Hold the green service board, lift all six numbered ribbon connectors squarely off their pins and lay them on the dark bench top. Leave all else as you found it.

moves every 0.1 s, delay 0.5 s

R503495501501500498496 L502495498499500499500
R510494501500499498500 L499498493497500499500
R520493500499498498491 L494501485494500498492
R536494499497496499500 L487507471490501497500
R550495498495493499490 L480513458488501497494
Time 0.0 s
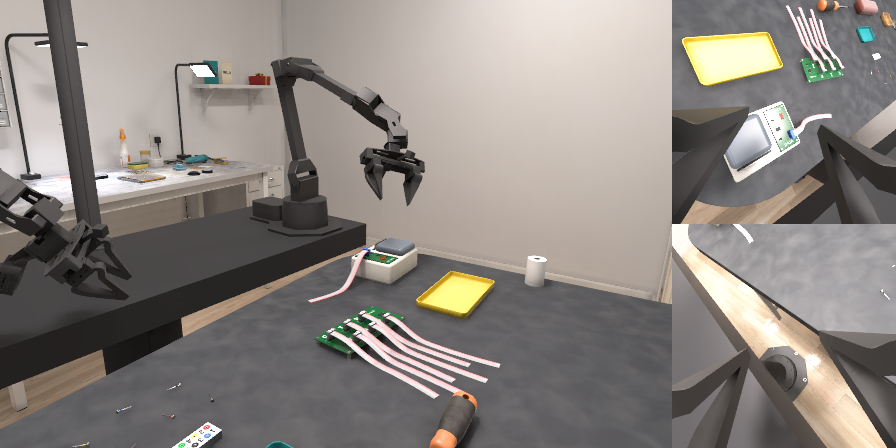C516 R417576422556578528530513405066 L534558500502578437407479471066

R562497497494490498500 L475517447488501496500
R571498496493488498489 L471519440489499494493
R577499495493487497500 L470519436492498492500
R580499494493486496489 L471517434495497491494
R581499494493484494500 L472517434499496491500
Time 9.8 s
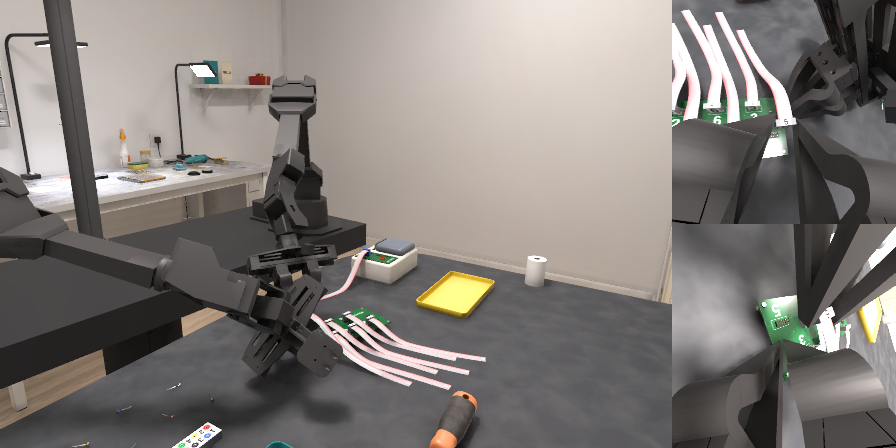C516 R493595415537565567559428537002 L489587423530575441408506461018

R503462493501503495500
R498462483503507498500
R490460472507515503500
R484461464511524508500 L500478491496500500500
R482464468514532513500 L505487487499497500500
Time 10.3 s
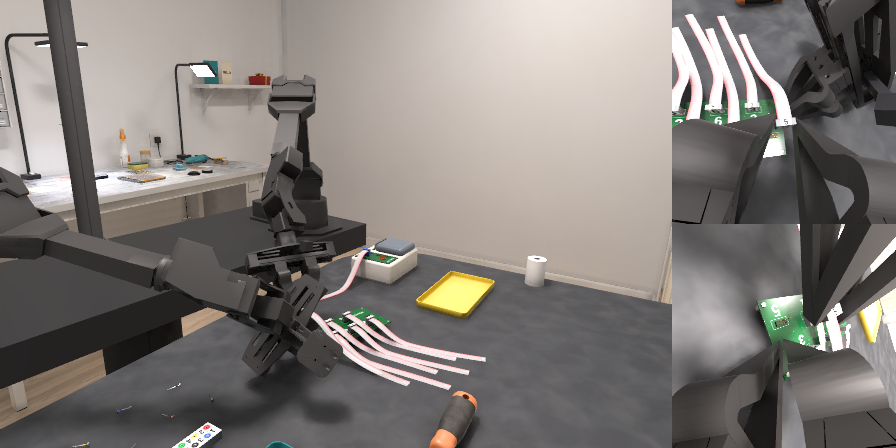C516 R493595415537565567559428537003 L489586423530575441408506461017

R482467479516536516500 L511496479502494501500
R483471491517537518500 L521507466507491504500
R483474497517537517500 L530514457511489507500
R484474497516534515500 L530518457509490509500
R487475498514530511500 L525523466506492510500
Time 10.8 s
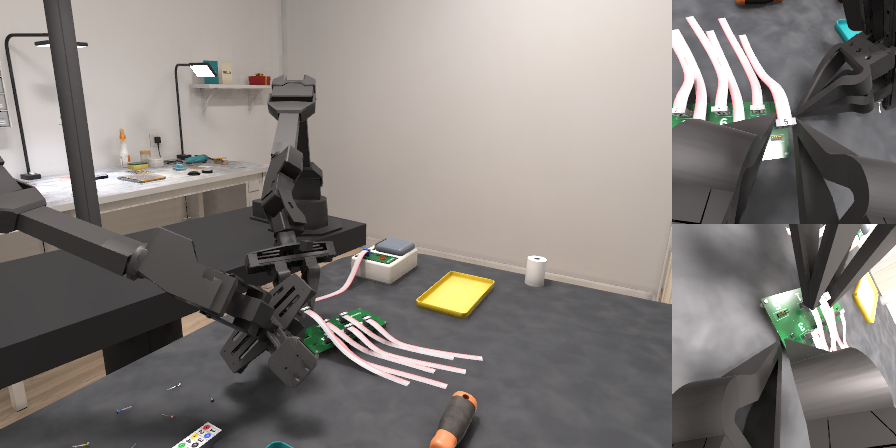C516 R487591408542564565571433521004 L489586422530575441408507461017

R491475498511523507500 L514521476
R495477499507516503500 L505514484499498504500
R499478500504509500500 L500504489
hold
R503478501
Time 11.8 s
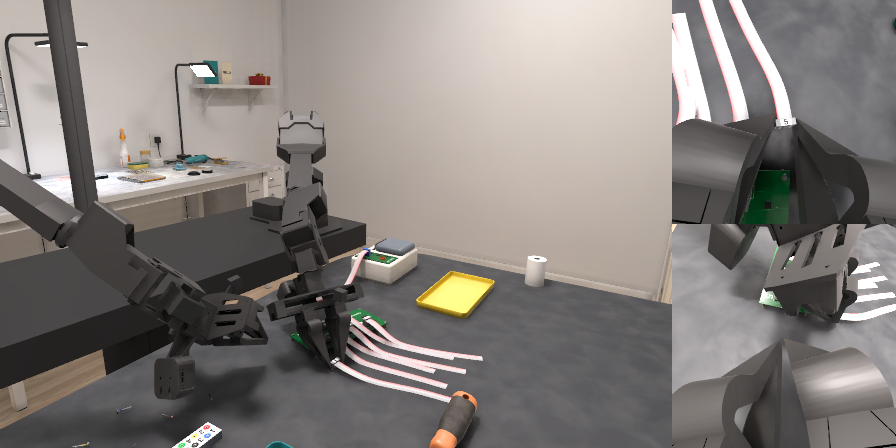C516 R476589403557565550580470448004 L500600406529586457413504450017

L500490495
L499476496
R505479502 L499460499497500500500
R509484506500499497500 L503448509497498500500
R516490513500498498500 L510440519496496500500
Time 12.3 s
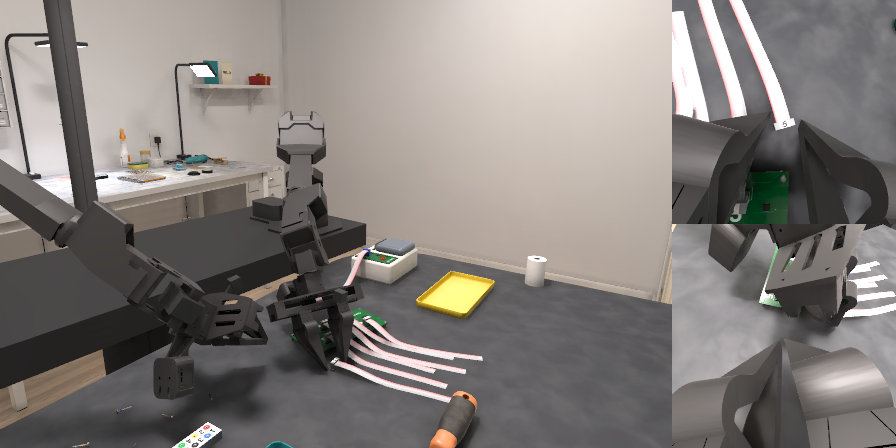C516 R475589403557565550580470448004 L499600406529586457413504450028

R529491524500498499500 L518446532496494499500
R539496535 L527461544497491499500
R546494544499498499500 L532474551497490500500
R549493547 L532480552497490500500
R544498540498499497500 L529485547497491500500
R536505530 L523490539497492500500
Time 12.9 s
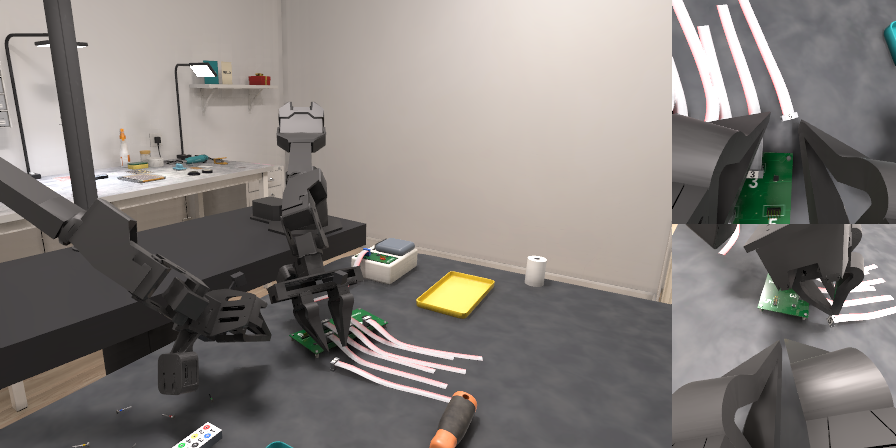C516 R478588404557565550580470448004 L500592411529586459414504449028

R526508518 L516501526
R517507509 L509510512498498500500
R506513504499500500500 L505508500
R497521503499499503500 L503505493497501499500
R490533502498498506500
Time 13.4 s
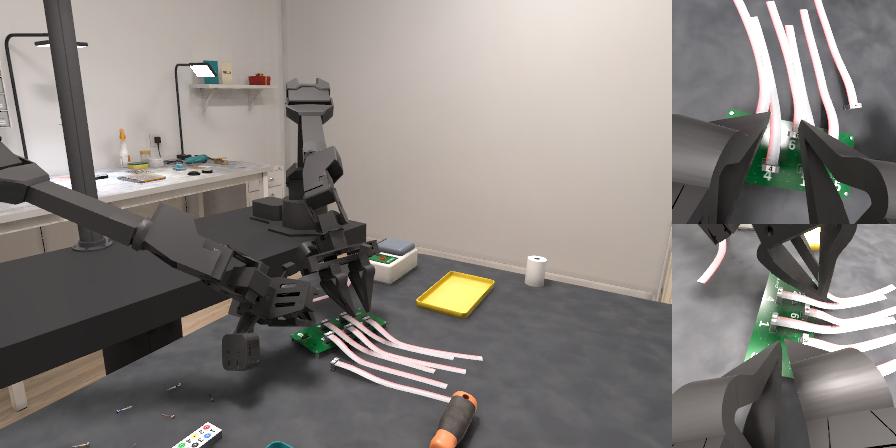C516 R494591420556566550581472448004 L511590432534587465422505437028

R484545502497497509500
R482548501
R481548501
hold
hold
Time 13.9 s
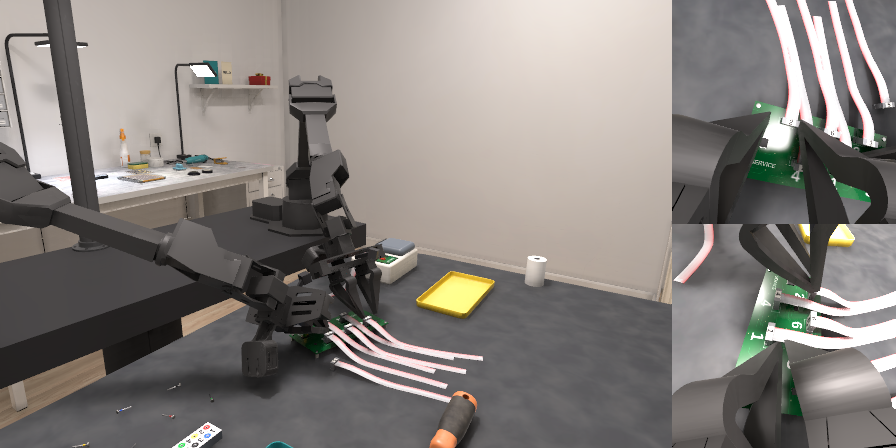C516 R498596423556566550580471448003 L514594436535587465424504435028

L499495494
L496495492499502500500
hold
L496493491499502499472
hold
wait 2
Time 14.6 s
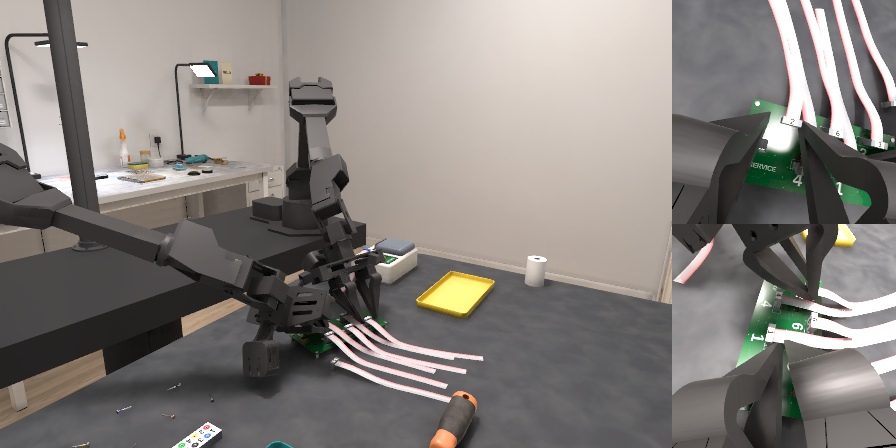C516 R498596423556566550580471448003 L514596436535587465424504435028

L500490493497500500500
L500478491494500499500
L500465488492500499500
L501457486490500499500
L501450485489500498500
L501446484490500498500
L501443484491499497500
L501442483
L501443483490499498500
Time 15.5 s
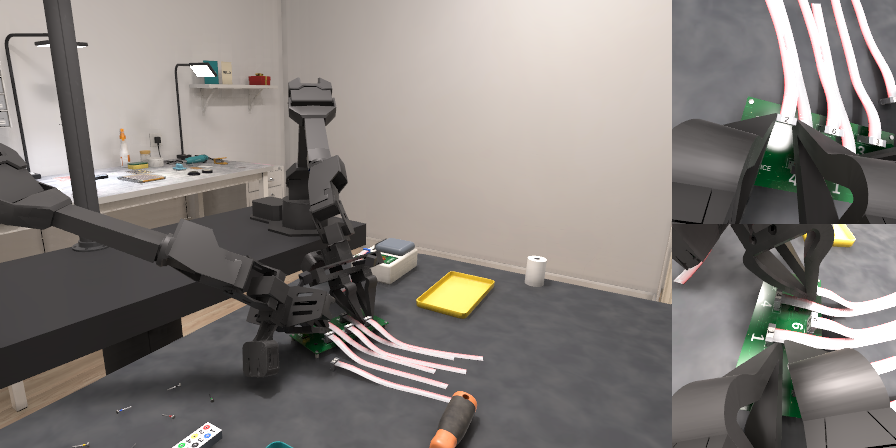C516 R498596423556566550580472448003 L513596435535587466423505436016

hold
hold
hold
hold
L510487494497500500500
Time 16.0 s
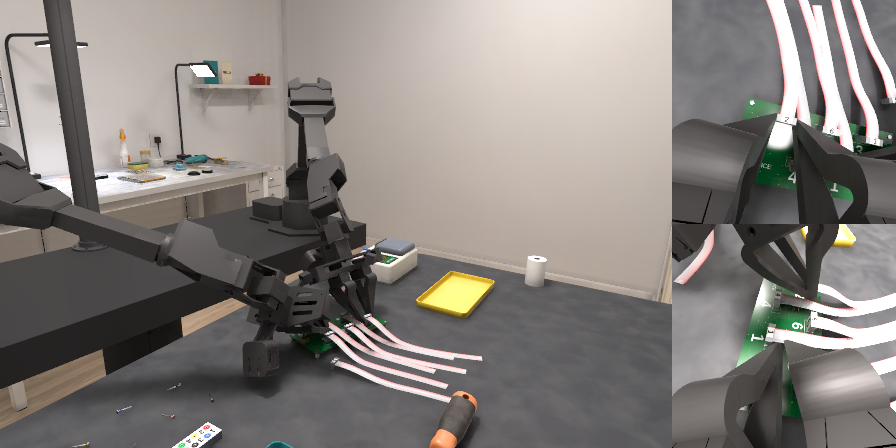C516 R498596423556566550580472448003 L513595436535588467424507435016

L521495497499499501500
L540500501500497501500
L556507504500495501500
L555514503
L545521500498497501500
L526523498499499501500
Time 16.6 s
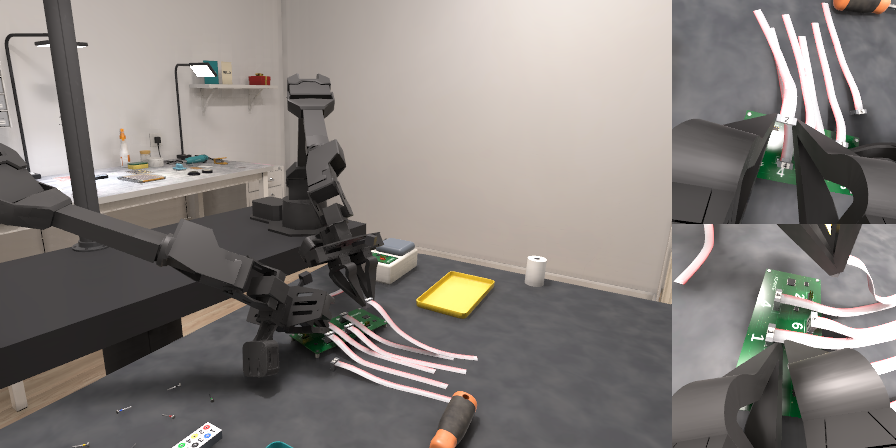C516 R498596423556566550580472448003 L514587433536586463424504435016

L510520497
L503511496
L501502495498500499500
hold
hold
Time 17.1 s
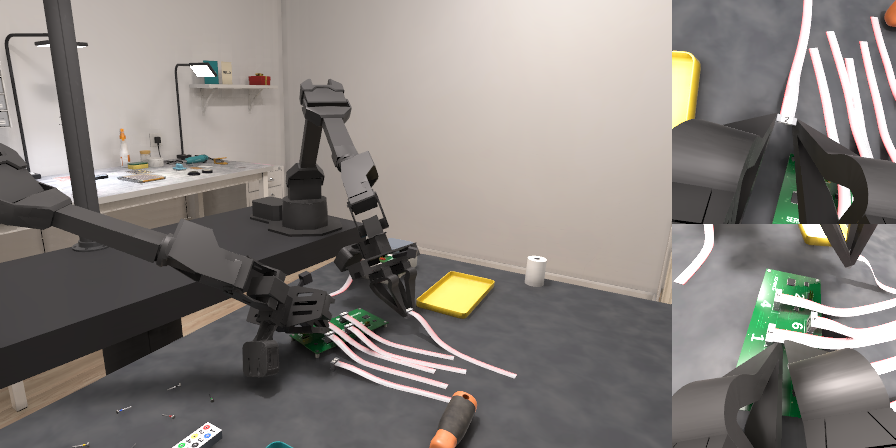C516 R498596423556566550580472448003 L532595437536587467427505432016

L501497498499500500511
hold
L502494499
L500481499498499500500
L496466500497499500500
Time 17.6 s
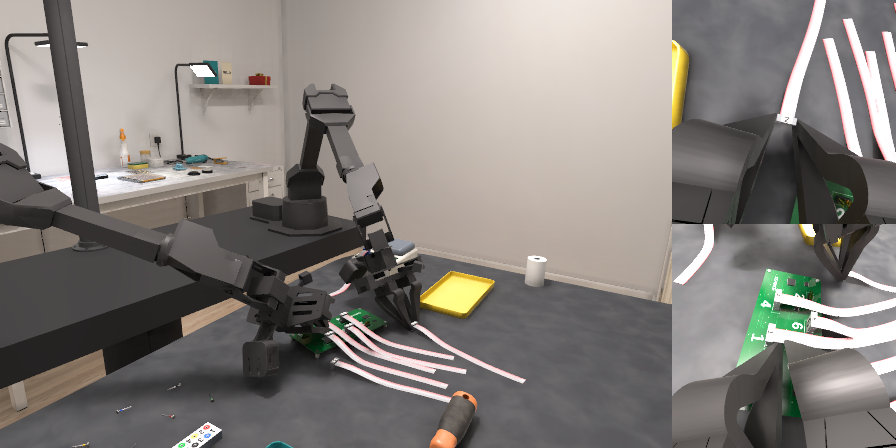C516 R498596423556566550580472448003 L533600436536588467427504432016

L484454502
L468446501496501498500
L449454500496503498500
L435467501497504498500
L433478501496505498500
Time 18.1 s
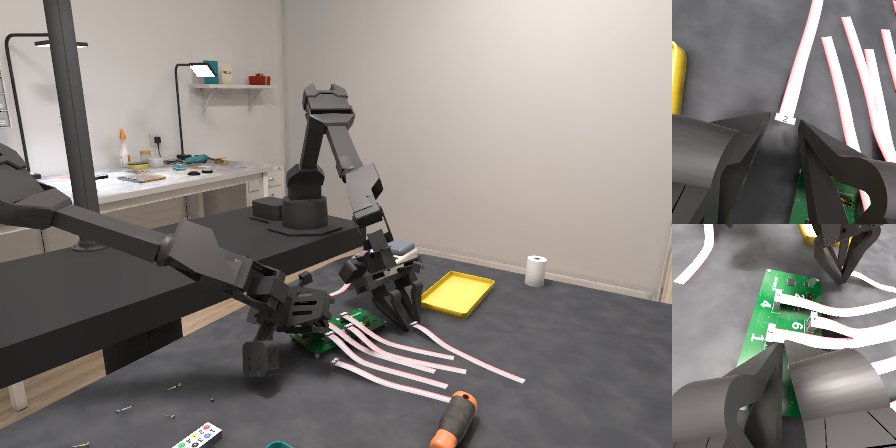C516 R498596423556566550580472448003 L532600437535588468427505432027

L440486502496505498500
L459499501497504498500
L478512500498503498500
L493515498
L501517498
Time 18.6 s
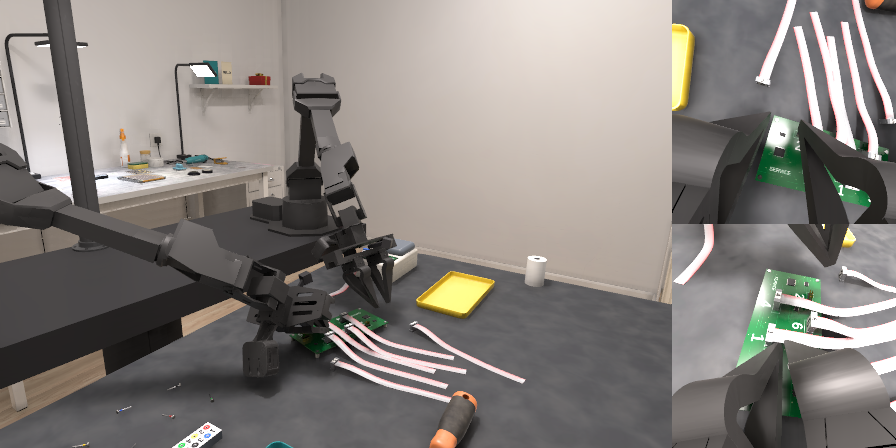C516 R498596423556566550580472448003 L517589439535588467426504432027

L502510497
L502503497
hold
hold
L502494494498500500500
